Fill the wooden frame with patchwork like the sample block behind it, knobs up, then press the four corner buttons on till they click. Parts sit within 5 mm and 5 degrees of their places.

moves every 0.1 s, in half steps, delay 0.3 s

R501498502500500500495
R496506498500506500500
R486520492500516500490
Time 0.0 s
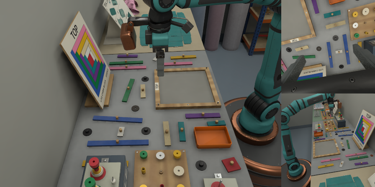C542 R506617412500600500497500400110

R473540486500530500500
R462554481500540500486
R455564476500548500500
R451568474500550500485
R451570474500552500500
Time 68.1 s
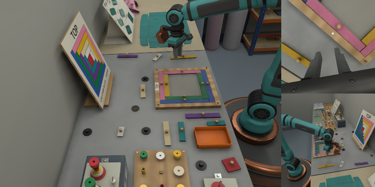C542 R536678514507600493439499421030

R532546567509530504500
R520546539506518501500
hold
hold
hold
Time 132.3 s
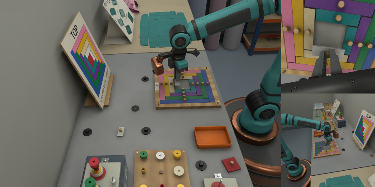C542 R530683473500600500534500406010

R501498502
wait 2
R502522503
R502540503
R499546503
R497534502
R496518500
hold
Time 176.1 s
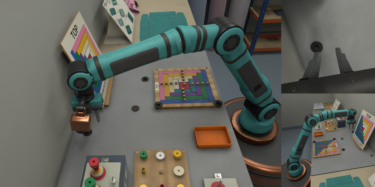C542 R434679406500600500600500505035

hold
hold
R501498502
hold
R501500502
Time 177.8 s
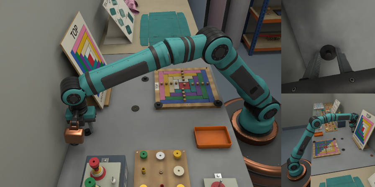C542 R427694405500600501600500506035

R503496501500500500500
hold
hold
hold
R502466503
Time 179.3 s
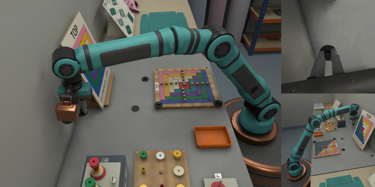C542 R430661406500600500600500503015

R620502588500540500500
R612518600500544500500
R605524609499548498500
R598526616499550498500
R592526617500552500500
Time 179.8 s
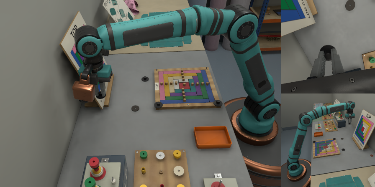C542 R450653419500600500599501483015

R586526619500552500500
R581526619500552500500
R577524620500552500500
R574526619502552499500
R573526617502552499500
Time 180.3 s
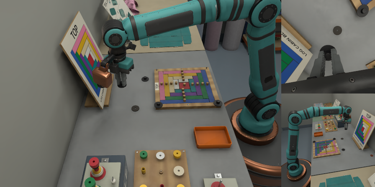C542 R468659441500600500587500451015

R570526617502552499500
R570526617501554502500
R569526619501554502500
R571526618501552502500
R570526617502552499500
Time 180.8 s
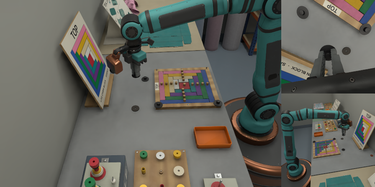C542 R482664464500600500565500424015

R570526617502552499500
R567528616502552499500
R569538615500550500500
R565550608500548500500
R550566584500538500500
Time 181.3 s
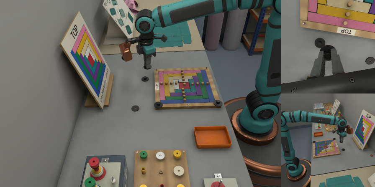C542 R496670487500600500533500406015

R534576554502526499500
R517560527
R509536511
hold
hold
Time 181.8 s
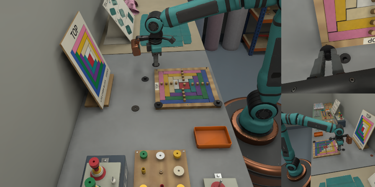C542 R506681504500600499507499400015

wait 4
R501498497
hold
hold
R501506497
R501512494
R501518494
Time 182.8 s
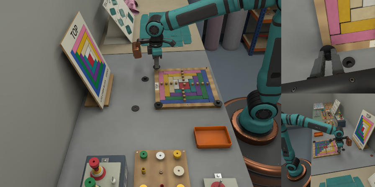C542 R506685505500600500505500400015

R501520497
R502518499
R502516499
R502518499
hold
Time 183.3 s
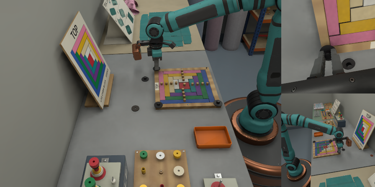C542 R506687504500600500505500400015

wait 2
R502506499
R502498499
R502490499
R502484499
R503482501
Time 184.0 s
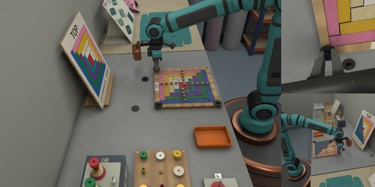C542 R506687504500600500505500400015

hold
hold
hold
hold
R502502499
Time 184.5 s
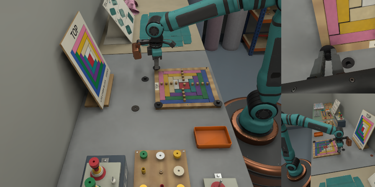C542 R506685504500600500505500400015

R503508501
R503514501
R503516501
R502516499
R502516499
R502512499
hold
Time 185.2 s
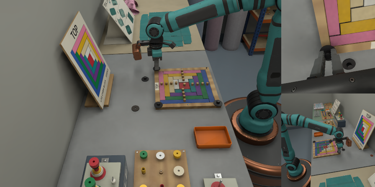C542 R506687504500600500505500400015

hold
hold
hold
R502506499
R502512499
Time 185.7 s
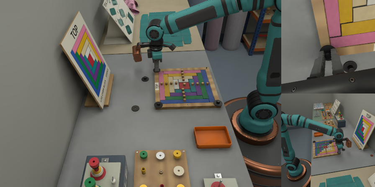C542 R506690504500600500505500400015

R502520499
R502526499
R502532499
R502536499
hold
R502532499
R502522499
R502510499
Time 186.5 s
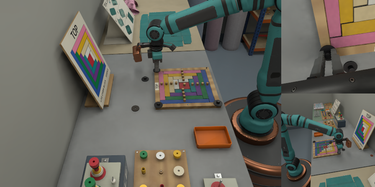C542 R506690504500600500505500400015

R502502499
R502494499
hold
hold
hold
R502494499500500500520
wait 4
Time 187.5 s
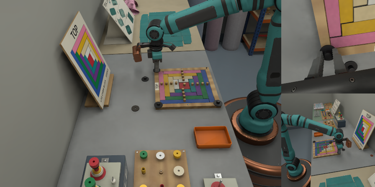C542 R506690504500600500505500400032

hold
R501474497
R496454493
R473444475
R448452454
R426472438
R419492430
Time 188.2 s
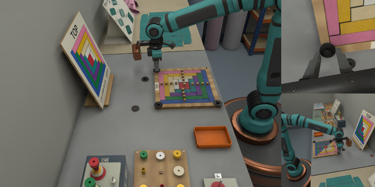C542 R506686504500600500505500400035

R433518441
R454536456
R475534475
hold
hold
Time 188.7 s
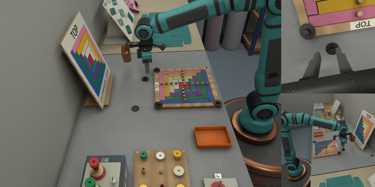C542 R492683493500600500505500400035

hold
hold
R501512502
R499524503
R501534502
R501534502
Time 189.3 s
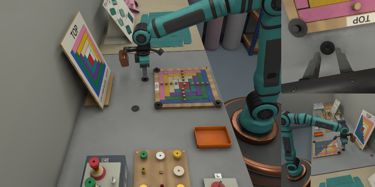C542 R490687491500600500505500400035

R503528501
R502518499
R502508499
hold
hold
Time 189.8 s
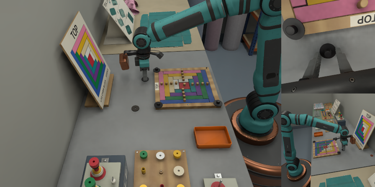C542 R490693491500600500505500400035

R500498500500500500465
hold
hold
R503498501
hold
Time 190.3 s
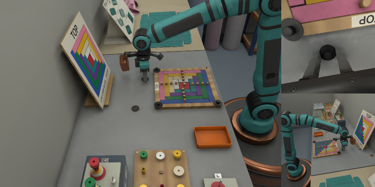C542 R490694491500600500505500400031

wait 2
R504466500
R510434501
R535402504
R565396509
R603416514
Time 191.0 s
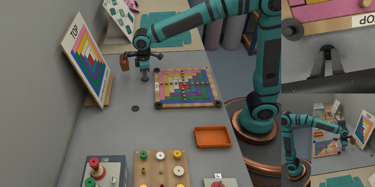C542 R490693491500600500505500400015

R629446519
R646474520
R652488521
R655496522
R655498522
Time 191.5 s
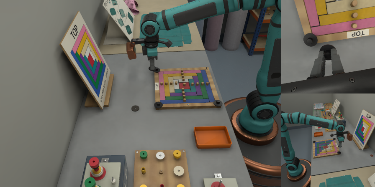C542 R503677493500600500505500400015

R656498523
R656498523
R656498523
R655500522
R655504522
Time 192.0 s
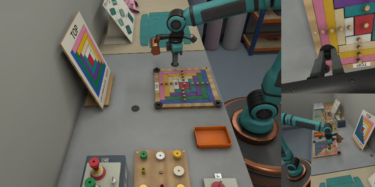C542 R532676497500600500505500400015

R649512520
R621534517
R585554511
R546552506
hold
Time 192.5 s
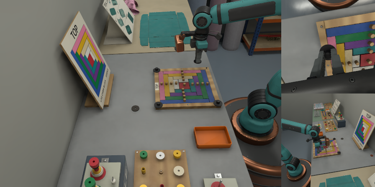C542 R562677502500600500505500400015

hold
hold
hold
R501506502
R501514502
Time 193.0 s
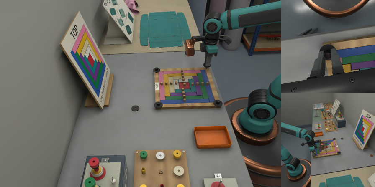C542 R573684503500600500505500400015

R501520502
R500522500
R502520499
R502518499
hold
hold
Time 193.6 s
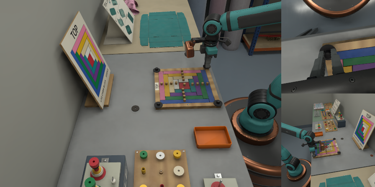C542 R573687503500600500505500400015

hold
R501500502
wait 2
R502508499
R502514499
R502522499
R502528499
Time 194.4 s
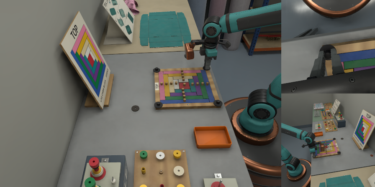C542 R573689503500600500505500400015

R502534499
R503536501
R503536501
R503534501
R503522501
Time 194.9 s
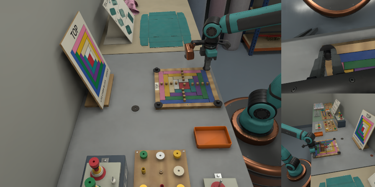C542 R573690503500600500505500400015

R503510501
R503502501
R503496501
R503494501
hold
hold
hold
R503494501500500500520
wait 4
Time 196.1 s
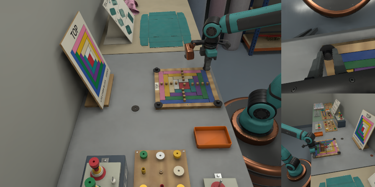C542 R573690503500600500505500400032

hold
R500470500
R502438499500500500510
R508400490
R519378481500500500524
R532370464
R545374451500500500527
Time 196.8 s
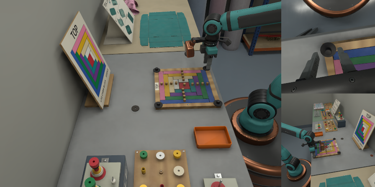C542 R573685503500600500505500400045

R555380437
R563388430500500500521
R560400434
R552416444
R536444463
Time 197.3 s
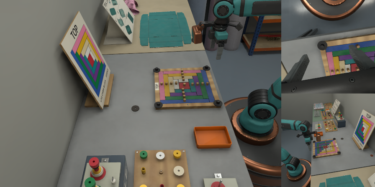C542 R580661495500600500505500400104

R518470479
hold
hold
hold
hold
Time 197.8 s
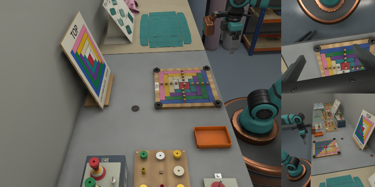C542 R588648486500600501505501400110

hold
hold
R499500503
hold
hold
R500500500
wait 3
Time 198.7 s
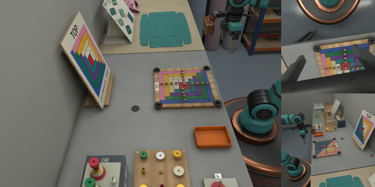C542 R588648486500600500505500400110

hold
hold
hold
hold
hold
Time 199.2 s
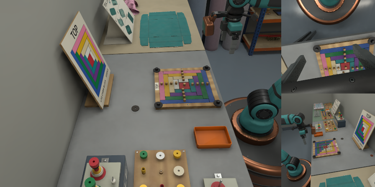C542 R588648486500600500505500400110

hold
hold
hold
hold
hold
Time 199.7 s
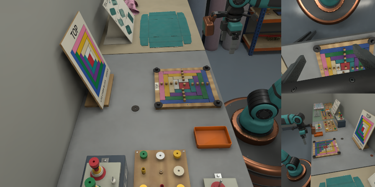C542 R588648486500600500505500400110

done
